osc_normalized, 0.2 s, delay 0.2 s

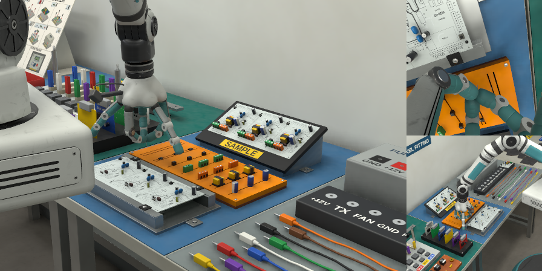R 478 418 43, 6 2 -100, 88 47 6, 0, tips 0 -6 133, 112 -36 129, 6 6 134, -7 6 134, -112 -36 129. Base. Camera -56 -691 488, 50 80 -33, 85 -52 1

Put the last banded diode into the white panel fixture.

[-0.097, -0.057, 0.000, 0.007, 0.010, 0.000, 1.00, 0.000, 0.000, 0.000, 0.000, 0.000, 0.000, 0.000, 0.000, 0.000, 0.000, 0.000, 0.000, 0.000, 0.000, 0.000, 0.000, 0.000, 0.000]
